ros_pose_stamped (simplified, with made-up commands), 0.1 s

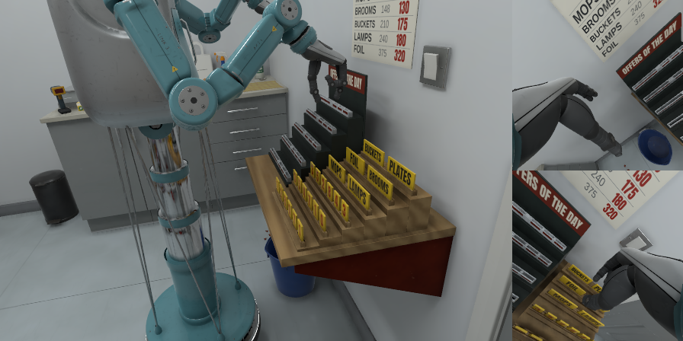R 457 -241 290, 4 0 -100, 100 -2 4, 22, tips 15 18 124, 15 65 126, 6 43 74. L 432 220 398, 0 0 -100, -100 0 0, 96, tips 15 12 123, 21 -106 124, 4 -106 125. Base. Camera 164 -1015 479, 11 90 -42, 98 -16 -9
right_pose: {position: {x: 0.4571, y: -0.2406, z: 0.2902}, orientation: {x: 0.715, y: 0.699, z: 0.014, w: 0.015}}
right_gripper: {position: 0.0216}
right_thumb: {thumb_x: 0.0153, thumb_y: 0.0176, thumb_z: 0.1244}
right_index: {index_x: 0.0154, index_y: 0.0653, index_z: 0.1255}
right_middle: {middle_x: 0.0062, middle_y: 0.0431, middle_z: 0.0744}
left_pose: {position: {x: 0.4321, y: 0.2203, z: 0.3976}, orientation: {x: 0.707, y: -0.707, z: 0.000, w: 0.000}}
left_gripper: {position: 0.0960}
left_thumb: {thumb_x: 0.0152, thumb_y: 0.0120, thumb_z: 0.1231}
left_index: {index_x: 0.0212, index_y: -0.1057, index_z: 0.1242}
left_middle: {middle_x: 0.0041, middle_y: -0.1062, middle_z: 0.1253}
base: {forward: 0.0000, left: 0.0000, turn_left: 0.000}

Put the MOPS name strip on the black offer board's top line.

right_pose: {position: {x: 0.4600, y: -0.2439, z: 0.2642}, orientation: {x: 0.718, y: 0.695, z: 0.022, w: 0.025}}
right_gripper: {position: 0.0110}
right_thumb: {thumb_x: 0.0153, thumb_y: 0.0276, thumb_z: 0.1244}
right_index: {index_x: 0.0154, index_y: 0.0613, index_z: 0.1255}
right_middle: {middle_x: 0.0062, middle_y: 0.0436, middle_z: 0.0748}
left_pose: {position: {x: 0.4322, y: 0.2202, z: 0.3977}, orientation: {x: 0.707, y: -0.707, z: 0.000, w: 0.000}}
